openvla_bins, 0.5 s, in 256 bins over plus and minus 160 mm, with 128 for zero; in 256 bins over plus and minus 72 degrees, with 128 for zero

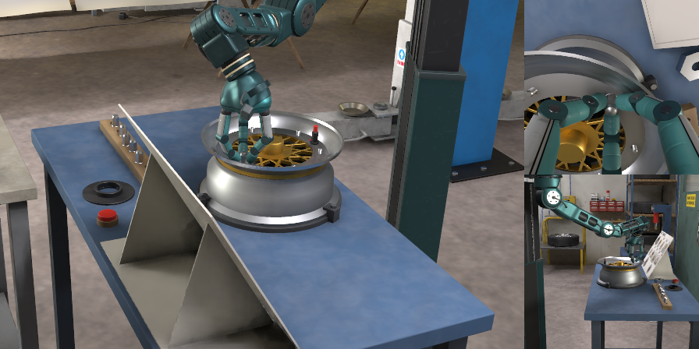R -35 -40 1637, -5 90 44, -89 -24 40, 13, tips 0 -15 153, 12 7 152, -13 8 153. Base. Camera 813, 4 -90 -44

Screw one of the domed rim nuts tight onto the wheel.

128 129 129 123 224 175 0 128 135 126 120 124 125 136 123 124 128 128 128
